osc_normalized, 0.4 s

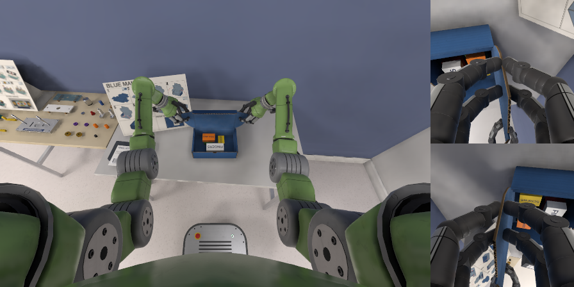R 650 -146 166, 20 47 -86, -98 1 -22, 0, tips 18 -6 146, 18 8 146, -18 6 145, -18 -8 146. L 650 155 167, 18 -48 -86, 97 -4 22, 0, tips 19 6 146, 18 -7 147, -18 -5 145, -18 9 146. Base. Head 0 58. Camera 104 0 793, 53 0 -85, 0 -100 0

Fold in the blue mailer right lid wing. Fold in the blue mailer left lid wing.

[-0.021, 0.012, 0.003, 0.015, 0.046, -0.151, 1.00, 0.000, 0.000, 0.000, 0.000, 0.000, 0.000, 0.000, 0.000, 0.000, 0.000, 0.000, 0.000, -0.021, -0.008, 0.000, -0.014, 0.038, 0.165, 1.00, 0.000, 0.000, 0.000, 0.000, 0.000, 0.000, 0.000, 0.000, 0.000, 0.000, 0.000, 0.000, 0.000, 0.000, 0.000, 0.000, 0.000]
